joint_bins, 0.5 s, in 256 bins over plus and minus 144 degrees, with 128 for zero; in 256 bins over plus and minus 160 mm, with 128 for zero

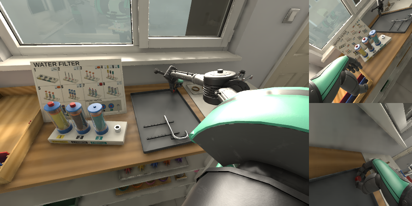R joints 68 61 -82 43 46 -55 80, 512 -708 36, 2 -11 -99, 23 -97 11, 13, tips 15 33 124, 23 61 125, 6 62 124, -10 41 57, -21 41 52. L joints -51 124 58 105 118 -47 -16, 497 154 261, -1 0 -100, -58 81 0, 50, tips 15 -14 124, 21 -79 125, 4 -79 125, -12 -80 122, -27 -82 109. Torso joints 295. Base. Head -45 37. Camera 94 -62 540, 52 -57 -64, -71 -70 5

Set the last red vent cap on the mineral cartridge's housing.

131 134 129 149 125 121 129 0 128 130 128 129 127 128 129 128 128 128 130 126 128 129 127 128 128 128 128 128 128 128 133 128 128 128 128 128 128 128 128 128 128 128 128 128 128 128 128 128 128 128 128 128
